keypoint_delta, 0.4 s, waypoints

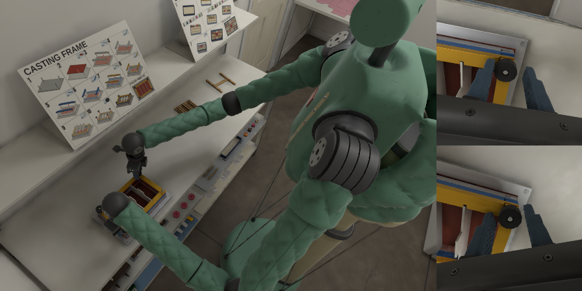R -227 1132 722, 0 100 1, 8 -1 100, 39. L -236 1129 458, 0 100 1, -59 1 -81, 39. Base. Camera 2027, 9 78 62, 99 -12 0

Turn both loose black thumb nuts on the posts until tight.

R499499501540500509463501489 L500500502551499490449500509 B500500500
